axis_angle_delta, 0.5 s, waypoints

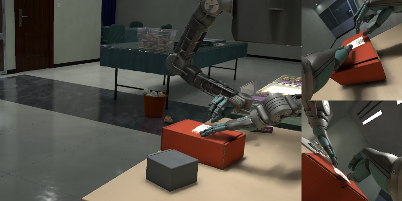R 255 -173 930, 70 -45 -56, 55 -15 82, 15, tips 14 31 124, 24 61 125, 7 61 125, -10 40 66. L 362 -88 860, -8 -18 -98, 0 98 -18, 30, tips 55 -104 74, 26 -143 97, 5 -155 100, -18 -145 97. Base. Camera 1686 39 1312, -93 -30 -23, -32 94 6

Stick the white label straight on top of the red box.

right position: -0.3 0.1 0.0; gripper: 1.4; thumb: 0.1 0.1 0.0; index: 0.0 0.0 0.0; middle: 0.0 0.1 0.0; ring: 0.0 0.0 0.0
left position: -0.1 0.3 -0.5; rotation: 0.94 0.29 0.19 2.1; gripper: 1.5; index: 0.0 0.0 0.0; middle: -0.4 1.0 1.0; ring: -0.2 0.5 0.6
base: 0.0 0.0 0.0
